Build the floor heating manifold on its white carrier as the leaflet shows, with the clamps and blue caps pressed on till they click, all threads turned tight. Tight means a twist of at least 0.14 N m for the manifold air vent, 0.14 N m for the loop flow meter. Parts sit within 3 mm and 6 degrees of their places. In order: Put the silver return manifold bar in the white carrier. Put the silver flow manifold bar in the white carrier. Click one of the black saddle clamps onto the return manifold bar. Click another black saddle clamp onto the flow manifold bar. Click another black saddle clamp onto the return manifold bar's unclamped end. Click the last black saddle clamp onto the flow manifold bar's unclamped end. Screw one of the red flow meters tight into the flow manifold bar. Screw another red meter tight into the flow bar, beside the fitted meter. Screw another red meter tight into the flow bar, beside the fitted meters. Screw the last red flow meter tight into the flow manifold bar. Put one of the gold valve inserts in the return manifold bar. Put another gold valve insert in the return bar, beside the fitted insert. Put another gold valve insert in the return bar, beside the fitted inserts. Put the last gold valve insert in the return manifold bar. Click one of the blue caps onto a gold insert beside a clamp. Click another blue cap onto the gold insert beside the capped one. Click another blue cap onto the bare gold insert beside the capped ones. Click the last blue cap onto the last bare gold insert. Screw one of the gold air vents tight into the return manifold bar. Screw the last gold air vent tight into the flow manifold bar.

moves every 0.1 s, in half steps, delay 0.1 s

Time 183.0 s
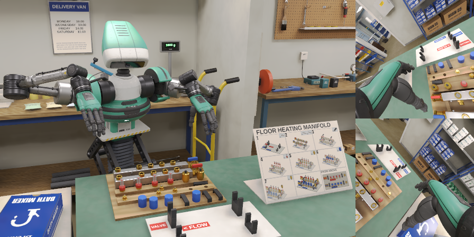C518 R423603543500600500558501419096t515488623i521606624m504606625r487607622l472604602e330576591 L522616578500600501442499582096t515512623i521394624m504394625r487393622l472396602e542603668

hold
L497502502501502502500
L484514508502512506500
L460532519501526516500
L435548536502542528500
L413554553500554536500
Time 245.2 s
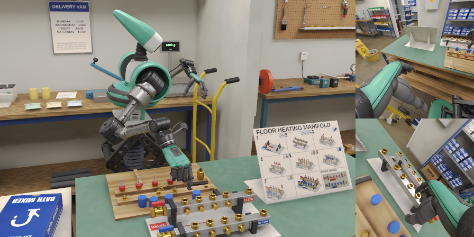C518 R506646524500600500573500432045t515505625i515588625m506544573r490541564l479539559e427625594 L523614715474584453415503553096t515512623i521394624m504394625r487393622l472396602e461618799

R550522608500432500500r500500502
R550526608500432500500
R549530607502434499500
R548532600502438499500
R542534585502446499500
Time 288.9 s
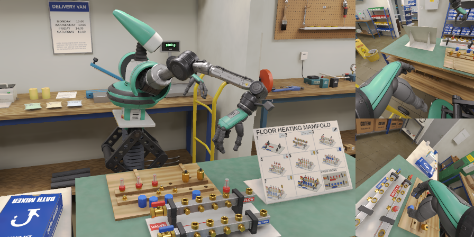C518 R543611515499600500404499473035t515522624i524572626m507572626r490541566l479539559e506550579 L523614715474584453415503553096t515512623i521394624m504394625r487393622l472396602e460617799

hold
R502502503502496499500
R507508507507492500500
R513514513514486500500
R519522521519478499500
R525528527523470499500
R528532532529464497500
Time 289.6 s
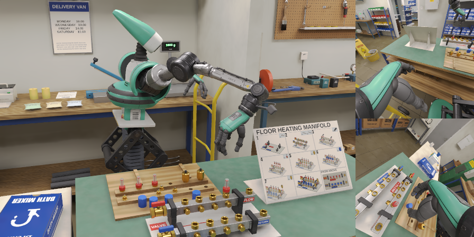C518 R546614518499600509407502463035t515522624i524572626m507572626r490541566l479539559e506551579 L523614715474584453415503553096t515512623i521394624m504394625r487393622l472396602e460617799

R530534538535460498500
R533534543538454496500
R533536546542448494500e497528485
R535534549545442492500e494532484
R533530550546438489500e494532484
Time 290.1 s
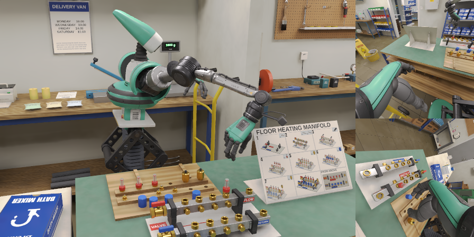C518 R554624531491591541431524431035t515522624i524572626m507572626r490541566l479539559e507558576 L523614715474584453415503553096t515512623i521394624m504394625r487393622l472396602e460617799

R532526551548434485500e494530487
R529522551548430482500e493532486
R524516547549428480500e493534486
R519510540547426476500e490534485
R514506532544424473500e486536486
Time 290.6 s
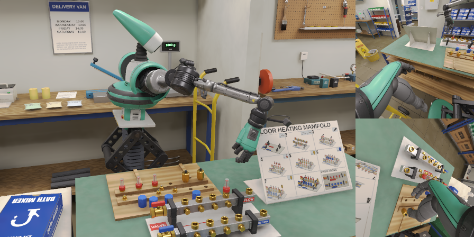C518 R561629545468570564485563424035t515522624i524572626m507572626r490541566l479539559e505567573 L523614715474584453415503553096t515512623i521394624m504394625r487393622l472396602e460617799

R509500525541424468500e482534483
R504498514539426465500e480536484
R502494506536426460500e477538484
R496492493529428457500
R491492487525430455500
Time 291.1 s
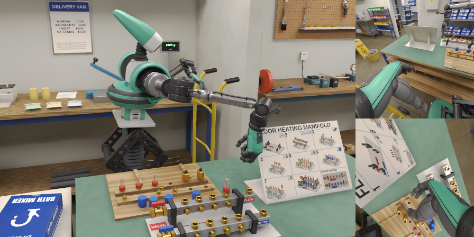C518 R562628548446562556550578462035t515522624i524572626m507572626r490541566l479539559e500576569 L523614715474584453415503553096t515512623i521394624m504394625r487393622l472396602e460617799

R486492478519434453500
R482492469514438452500e474536486
R477492462510440453500e473532489
R474492457505444453500e472524490
R472496454501450454500e467522491
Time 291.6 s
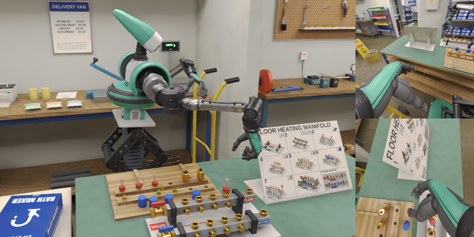C518 R558626540449579534586550512035t515522624i524572626m507572626r490541566l479539559e493584566 L523614715474584453415503553096t515512623i521394624m504394625r487393622l472396602e460617799

R471494452496456455500e465520490
R470492451493460457500
R468494452491464461500
R467494454490468463500
R468496459489472469500
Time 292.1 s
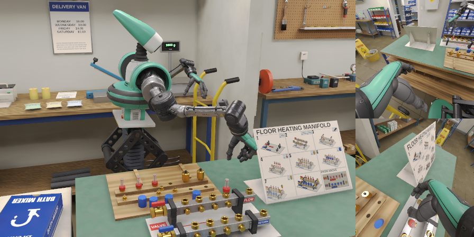C518 R551625527475596515589517543035t515522624i524572626m507572626r490541566l479539559e485590564 L523614715474584453415503553096t515512623i521394624m504394625r487393622l472396602e460617799

R470496462487476473500e473508496
R472496466487480477500
R476496471489484481500
R480498477492488484500
R486498483492492488500
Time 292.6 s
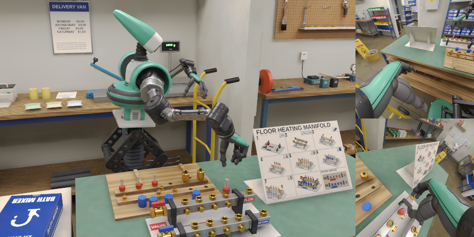C518 R544625517495600502581502558035t515522624i524572626m507572626r490541566l479539559e480592563 L523614715474584453415503553096t515512623i521394624m504394625r487393622l472396602e460617799

R491498489496496493500
hold
R500500500
hold
hold
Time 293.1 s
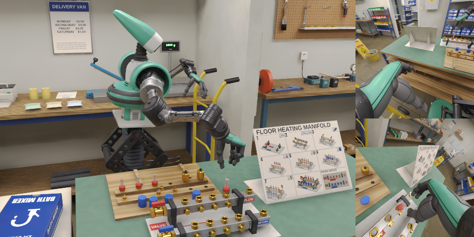C518 R543625515500600499580501560035t515522624i524572626m507572626r490541566l479539559e479592563 L523614715474584453415503553096t515512623i521394624m504394625r487393622l472396602e460617799

R500502500i500499500m500499500
R500514500500498500500t500502500i500498500m500498500
R500530500t501505499i500497499m500497499r500500499
R500546500500496500500t500502500i500497500m500497500r500499500
R499554498i500499500m500499500
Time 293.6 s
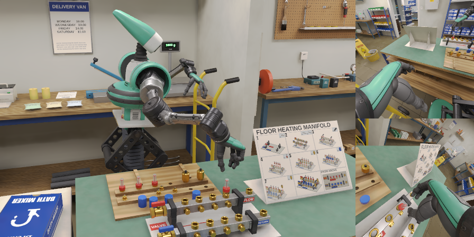C518 R543630515500600499579501562029t515525624i524569625m507569625r490541566l479539559e479594563 L523614715474584453415503553096t515512623i521394624m504394625r487393622l472396602e460617799

R501552497t500504500i500498500m500498500r500500499l500500499
R500544500t500499500i500499500m500499500r500501500l500499500
R500534500t500503499i500497499m500497499r500500499l500499500
R500524500t500500501i500499500m500499500r500500501l500500501
R500514500499498498500t500503500m500499500r500499500
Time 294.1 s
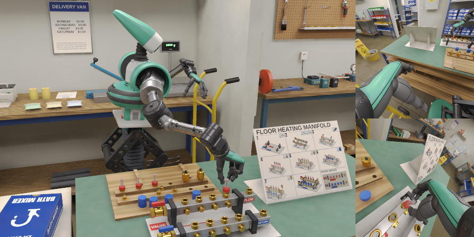C518 R543641514499600499578501562025t515527624i524566625m506567625r490540566l478539559e480597564 L523614715474584453415503553096t515512623i521394624m504394625r487393622l472396602e460617799

R500506500t501506499i499498500m500497499r500500498l500501498
Rt500499500i500500501m499500500r501500500l501500500
Rt500498500i500501500m500501500r500500501
hold
hold
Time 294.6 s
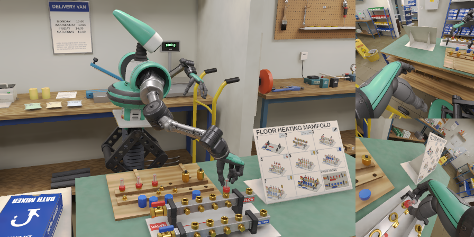C518 R543642514500600499578501563024t515527624i524566625m506567625r490540566l479539559e480597564 L523614715474584453415503553096t515512623i521394624m504394625r487393622l472396602e460617799

R498500501500502500500t500502500i500497500m500498500
R498500501500504500500t500504500i500496500m500496500
Ri500496500m500496500
R499498498500504500500t500503500i500496500m500496500
R500500500500510500500t500503500i500496500m500496500
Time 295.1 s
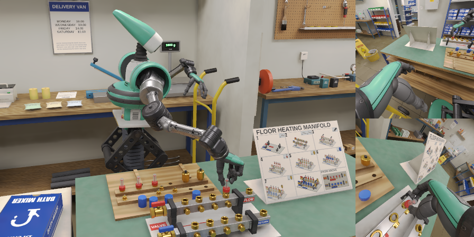C518 R543642514500600499579501561017t515531624i524562625m506563625r490540566l479539560e479598564 L523614715474584453415503553096t515512623i521394624m504394625r487393622l472396602e460617799

R500500500500520500500i500496500m500496500e471514500
R500500500500538500500t500503500i500495500m500496500
R498498501500558500500t500503500i500495500m500496500
R498500501500580500500t500499500i500495500m500496500
R498500501500596500500t500501500i500499500m500499500e415544523
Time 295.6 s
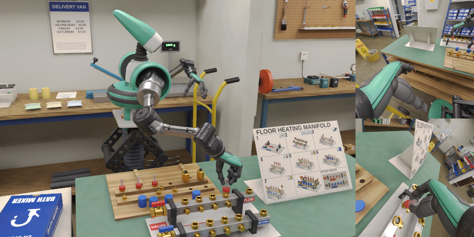C518 R543642515499600499597501524009t515533624i524557626m506558626r490540566l479539560e465606566 L523614715473584453415503553096t515512623i521394624m504394625r487393622l472396602e460617799

R498500501499604498500t501505499i499498499m500498499r500500499l500500499
R497500499499604498500t501509498i499496498m499496498r500500497l500500498
R498500501499604498500t501511497i498495498m499494497l501500497
R500500500500604500500t501509497i499494498r500500497
R500500500502604499500r500500497l501500497
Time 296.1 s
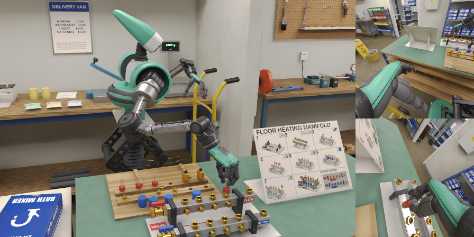C518 R543642515499600499577500437007t515536624i524557626m506558625r490540563l479539557e452612571 L523614715473584453415503553096t515512623i521394624m504394625r487393622l472396602e460617799

R500500500499606498500r500500497
R500500500499606498500r500500497l500500498e544492487
R500500500500606500500i498494498r500500497l500500498
R500500500501604502500
R500498500501600502500r500501498l500501498e581474485
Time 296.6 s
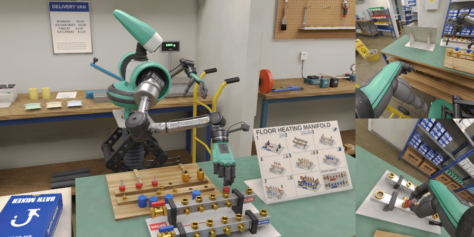C518 R543642515500600500494500400006t515536624i524556625m506558625r490539559l479539554e465610568 L523614715474584453415503553096t515512623i521394624m504394625r487393622l472396602e460617799

R497498499498582501500
R497498499498560501500
R497498499500532500500t501507498i498495498m500496498r500501499l500501499
Rt501506499i499496499m500497499
Rt501507498i499496498l500501499
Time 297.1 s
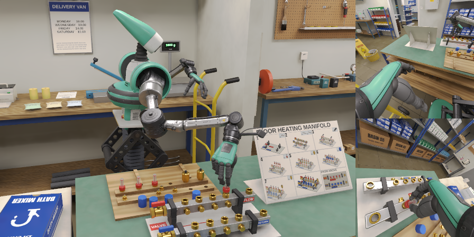C518 R543642515500600499451499413007t515534624i524556625m506557625r490541557l478541552e476606566 L523614715474584453415503553096t515512623i521394624m504394625r487393622l472396602e460617799

R498498501t502509497i499495498r499501499l500501499
Rt501507498i499496499
Rt500502500i499499500m500499500r500501500
R498498501500492500500t500499500i500501500m500501500r501499501l500499501
R498498501500472500500t500498500i500501500m500501500
R498498501500450500500t500498500i500502500m500502500
R498500501500424500500t500497500i500502500m500503500e434516505
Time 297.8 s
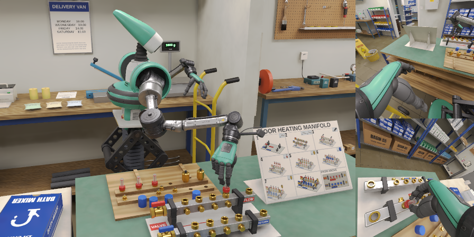C518 R543642515500600499462499408010t515533624i524558626m506558625r491541557l478541552e471608567 L523614715473584453415503553096t515512623i521394624m504394625r487393622l472396602e460617799

R498500501500406500500t500495500i500506500m500506500r500500501l501500501
R497498499500398500500t500497500i499507500r499500504
R499498498502396499500i499505500r499499504l501499505
R500500500502396499500r499500506e446506512
R500500500499396498500m501501500r500500504l500499503
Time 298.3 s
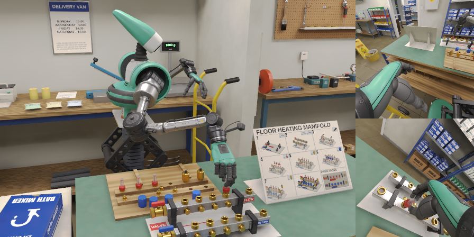C518 R543642515499600500544501410021t515529624i524565626m506564625r490540561l479540555e454612570 L523614715474584453415503553096t515512623i521394624m504394625r487393622l472396602e460617799

R499498498499396498500r500501503l500500502
R501498497501396497500r500500502l500500502
R501500497502396499500
R502500499502396499500
R503498501502396499500l500500501
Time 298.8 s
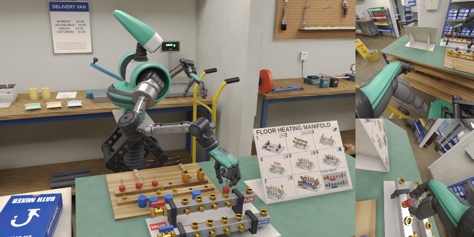C518 R543642515498600499596501473021t515529624i523565626m507565625r490540566l479539559e454610569 L523614715474584453415503553096t515512623i521394624m504394625r487393622l472396602e460617799

R503498501502400499500
R502496499501418497500
R502496499501442497500
R500498500500468500500
R500498500498486501500
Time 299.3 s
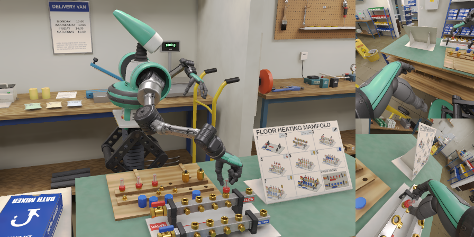C518 R543642514500600499586500550021t515529624i523565626m507565626r490540566l478539559e474600564 L523614715474584453415503553096t515512623i521394624m504394625r487393622l472396602e460617799

hold
hold
R498500501501502502500t500502500i500496500m500497500
R498502501t500504500i500494500m500494500
R499502498500504500500i500494500
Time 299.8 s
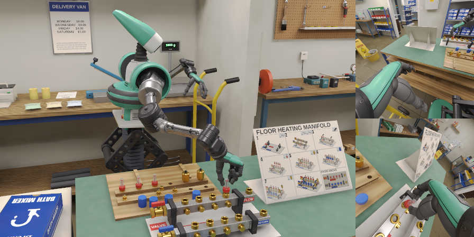C518 R543642515499600499585501553019t515530624i523563626m507564626r490540566l478539559e474600564 L523614715474584453415503553096t515512623i521394624m504394625r487393622l472396602e460617799

R499500498500506500500t500504500i500493499m500494499
R500498500500510500500t500504500i500493499m500494499
R500498500500518500500t500504500i500499499m500499499
R498500501500538500500t500501500i500498500m500499500e454522507
R498500501500560500500t501506498i499497499m499498499r500500499l501500499
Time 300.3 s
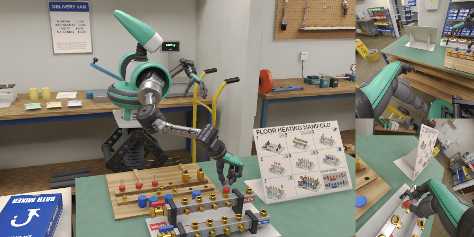C518 R543642514499600499590501543009t515534625i524558626m507558625r490540566l478539559e469603565 L523614715473584453415503553096t515512623i521394624m504394625r487393622l472396602e460617799

R498500501499582498500t502509497i499494498m499495498r500500497l501500497
R498500501499598498500t502511496i498494497m499494497
R498500501499606498500r500500497
R500500500500606500500t502508497i498494498r500500497l500500498
R501498502502606499500i499493498l501500498e486522514
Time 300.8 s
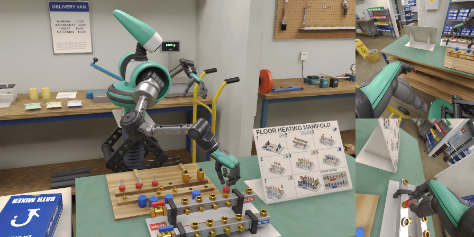C518 R543643515499600499594501465007t514536623i524557625m506557625r490540562l479539556e452610570 L523614715473584453415502553096t515512623i521394624m504394625r487393622l472396602e460617799

R501498502500608500500r500500497l501501498
R500498500499608498500r500501497l500501498
R500498500500608500500
R500498500500608500500t503509498r500501497l500500498
R500498500499608503500e574470477
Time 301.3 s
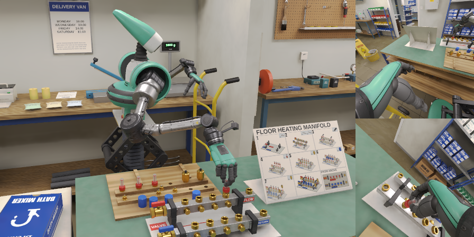C518 R543643515500600500525500403006t514535623i524556625m506557625r490541559l479541553e460613570 L523614715474584453415503553096t515512623i521394624m504394625r487393622l472396602e460617799

R500498500499608503500r500501498l500501498
R500498500499606503500e593460484
R498498501500586500500
R498496501500560500500t504509497i498494498r499502499
R497496499501532502500
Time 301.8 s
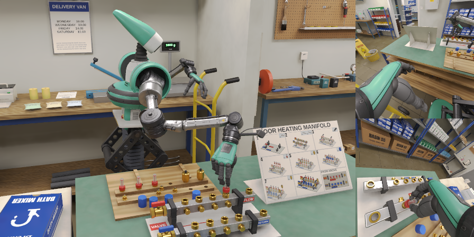C518 R543643515500600499443500418006t514535624i524556625m506557625r490542556l478542551e479605566 L523614715474584453415503553096t515512623i521394624m504394625r487393622l472396602e460617799

hold
hold
R498496501500496500500t502508498i499495498m500498499
R498496501500492500500t501503500i500498500m500499500
R498498501500474500500t500499500i500501500m500501500
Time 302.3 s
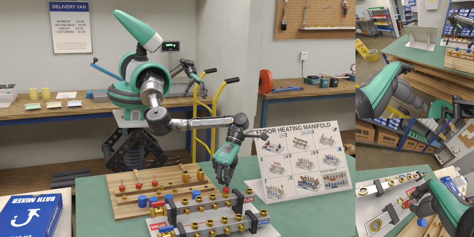C518 R543643515499600500437499423007t515535624i524557625m506556624r490543556l478542551e480604566 L523614715473584453415503553096t515512623i521394624m504394625r487393622l472396602e460617799

R498498501500450500500t500499500m500502500
R497498499502424499500t500498500i499502500m500502500e430522503
R497500499502406499500t499498500i500502500m500503500
R499498498500396500500t500495500i500506499m500505500r500499501l500499501
R500500500499394498500t500496500m500505500r500499502e419520515
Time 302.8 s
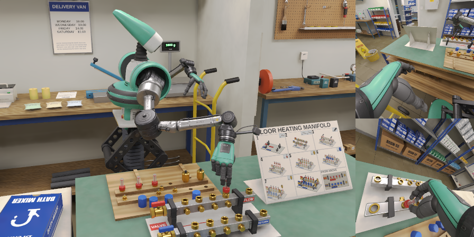C518 R543642515499600500491500400013t515532624i524560626m506559625r490543556l478542551e464610568 L523614715473584453415503553096t515512623i521394624m504394625r487393622l472396602e460617799

R500500500499394498500t500498500m500504501r500498506l501498505
R498500501502396499500r500499504l501499504
R499498498502396499500m501502500r501497504l501498504
R499500498501394497500r500499505l501499503
R501500497501394497500
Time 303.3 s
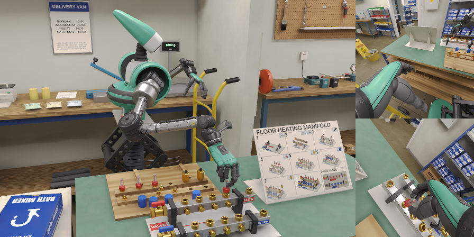C518 R543642515498600500575501434021t514529624i524565625m506564625r490540562l479539556e452612570 L523614715474584453415503553096t515512623i521394624m504394625r487393622l472396602e460617799

R502500499501394497500i499500500l500500502
R503500501502394499500
R502500499502396499500r500500501l500500501
R502498499502398499500
R503500501502400499500
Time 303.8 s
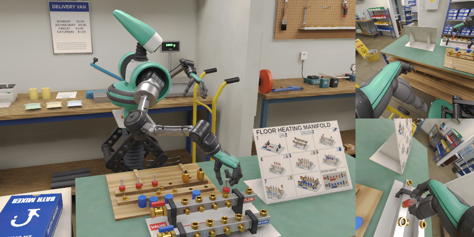C518 R543643514499600499598501522021t514529624i523565625m507565625r490540566l479538559e467605566 L523614715474584453415503553096t515512623i521394624m504394625r487393622l472396602e460617799

R501498502502416499500
R500496500500440500500
R497498499498466501500
R497498499498486501500
R497498499500496500500
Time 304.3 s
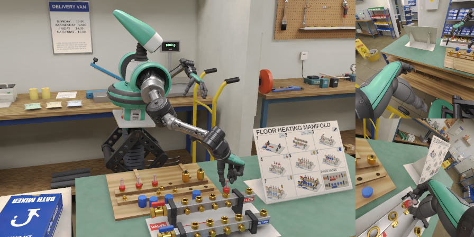C518 R543642515500600499571501571021t514529624i523565625m507565625r490540566l479538559e485593564 L523614715474584453415503553096t515512623i521394624m504394625r487393622l472396602e460617799

hold
hold
hold
R502500499500502500500t501505500i500497500m500496500
R502500499
R502500499500504500500t500505500i500497500m500496500
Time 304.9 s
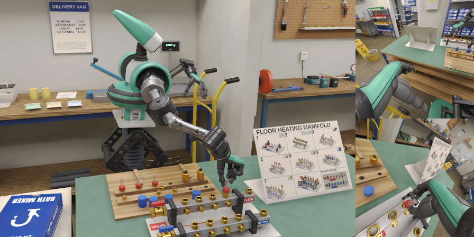C518 R543642514500600499571500571017t515531624i523563625m507563625r490540566l479538559e485592564 L523614715474584453415503553096t515512623i521394624m504394625r487393622l472396602e460617799

R502500499500506500500t500504500i500497500m500496500
R500502500500510500500t500504500i500497500m500496500
R501500502500518500500t500499500i500496501m500496501
R499500503500538500500i500496500m500496500e436538497
R498500501500560500500i500501500m500495500
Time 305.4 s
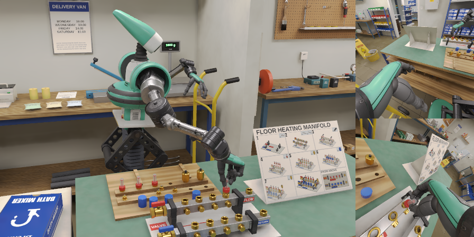C518 R544642514500600499578501563010t515533625i524559626m507557626r490540566l479538559e478597564 L523614715474584453415503553096t515512623i521394624m504394625r487393622l472396602e460617799

R497500499500584500500m500494500
R497500499500602500500t501506499i500497499m499498499l500501500
R498500501499612498500t501510498i499494499m499497498r500501498l500501499
R498500504499614498500t502514496i499492498m499495496r500500497l501500497
R499498503499614498500t502512496r500500497l501501497
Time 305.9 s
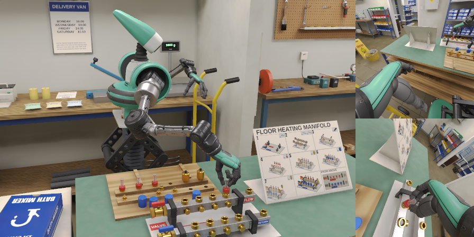C518 R543643514499600500599501484007t513535624i524558626m506555626r490540565l478539559e455610569 L523614715473584453415503553096t515512623i521394624m504394625r487393622l472396602e460617799

R502500503499614498500t503510497r500500497
R502500503497616499500r500500497l501501498
R502498503498618501500t504510497i498493498r500500497l500500498
R504498502500620500500
R506500501500620500500t505510497r500501497l500500498
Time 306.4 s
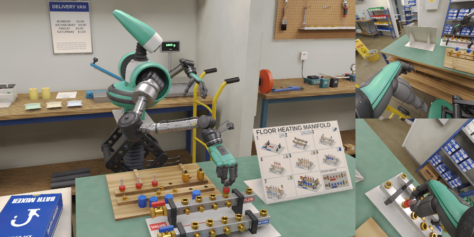C518 R543643515500600500537500407006t513536624i524558626m506554625r490540560l479540555e458611569 L523614715474584453415503553096t515512623i521394624m504394625r487393622l472396602e460617799

R504500502498620501500e595472480
R503498501499620503500r500501497l500501498
R502498499499600503500
R502498499499572503500
R502496499499542503500t506511497i499493497r500501499l500501499
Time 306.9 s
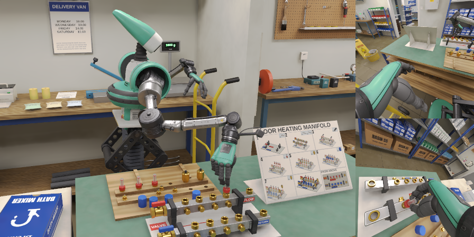C518 R543643515500600499444500417006t513535624i524558626m506554625r490541557l478541552e479605566 L523614715474584453415503553096t515512623i521394624m504394625r487393622l472396602e460617799

hold
hold
R500496500500498500500t505510497m500497499r500501499
R500496500500492500500t502504499i499497499m500499499
R502498499500474500500t500499500i499500500m500501500r500499500
